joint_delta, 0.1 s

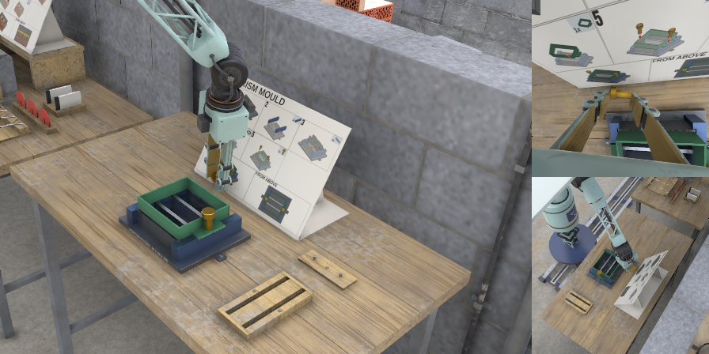R joints 23 47 92 18 42 163, 840 -271 66, 8 18 -98, -33 -92 -20, 49. Torso joints 138. Base. Camera -119 -1275 912, 64 56 -52, 68 -73 5

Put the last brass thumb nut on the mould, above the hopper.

R462490498476529430490 B500500500
